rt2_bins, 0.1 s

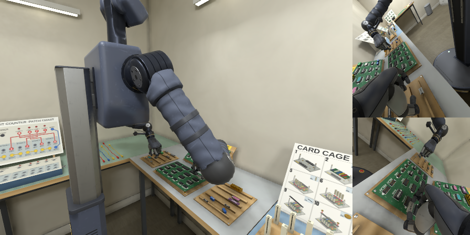R 403 -113 41, 0 0 -100, -3 100 0, 15, tips 17 26 107, 17 67 108, 7 45 63, -10 43 56, -22 42 51. L 331 256 40, 0 0 -100, -1 100 0, 20, tips 16 -23 106, 17 -72 108, 6 -43 74, -10 -40 66, -21 -39 60. Base. Camera -169 -650 506, 60 78 -18, 79 -61 0

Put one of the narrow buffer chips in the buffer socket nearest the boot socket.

0 128 134 125 128 128 128 254 128 128 128 128 128 128 128 128 128 128 128 128 128 128 128 124 146 128 128 128 129 202 128 128 128 128 128 128 128 128 128 128 128 128 128 128 128 128 128 128
